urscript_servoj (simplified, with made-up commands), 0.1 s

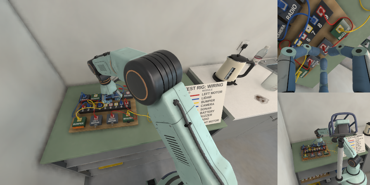R joints -31 37 75 -8 68 -154, 500 276 1028, -3 -11 -99, -99 -14 5, 22, tips 0 -19 133, 16 9 132, -17 9 133. Torso joints 302. Base. Camera 49 197 1554, 67 -12 -73, -18 -98 0
servoj([-0.5351, 0.6487, 1.3024, -0.1373, 1.1884, -2.6896])
rq_move(216)
set_thumb([0.000, -0.019, 0.133])
set_index([0.016, 0.009, 0.132])
set_middle([-0.017, 0.009, 0.133])
set_torso([0.302])
set_base([0.000, 0.000, 0.0000])

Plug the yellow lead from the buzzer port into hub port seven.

servoj([-0.4475, 0.5460, 1.4772, -0.1789, 1.0113, -2.6530])
rq_move(215)
set_index([0.017, 0.009, 0.132])
set_base([0.000, 0.000, -0.0002])
